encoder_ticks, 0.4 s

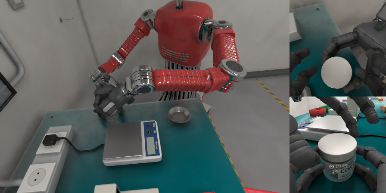R joints 67 15 -41 79 81 -45 52, 736 66 28, 41 87 -26, 90 -43 0, 50, tips 19 -33 146, 18 33 146, -18 34 146, -18 -33 146. L joints 100 32 -71 72 -75 61 -125, 740 62 79, 26 -70 -67, -94 -35 0, 95, tips 18 56 147, 18 -56 147, -18 -46 149, -18 41 147. Torso joints 190. Camera 959 507 525, -53 -52 -67, -66 75 -7
2809,2216,1586,2943,2969,1540,2644,50,19,-33,146,18,33,146,-18,34,146,-18,-33,146,3181,2408,1235,2872,1199,2743,628,95,18,56,147,18,-56,147,-18,-46,149,-18,41,147,190

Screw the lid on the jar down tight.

2810,2214,1586,2941,2971,1538,2640,52,19,-34,146,18,34,146,-18,36,146,-18,-34,146,3198,2425,1243,2889,1206,2764,642,96,18,56,147,18,-55,147,-18,-55,147,-18,58,146,190
